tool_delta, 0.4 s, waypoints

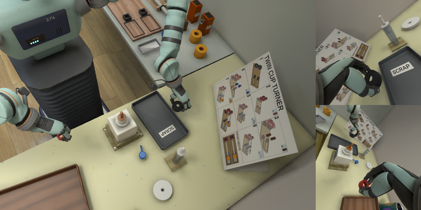R -232 726 276, 1 100 0, 99 -1 -17, 17, tips 13 23 105, 18 54 105, 3 53 105. L 174 857 476, -1 100 0, -82 -1 57, 38, tips 12 -14 104, 18 -65 105, 4 -64 105. Base. Camera 973, 9 87 48, 99 -10 0

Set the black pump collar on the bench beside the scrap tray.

R500500500500500500485t501508498i500494498m500498499 L457469565500500533485t501487498i499508499m499505499 B500500500
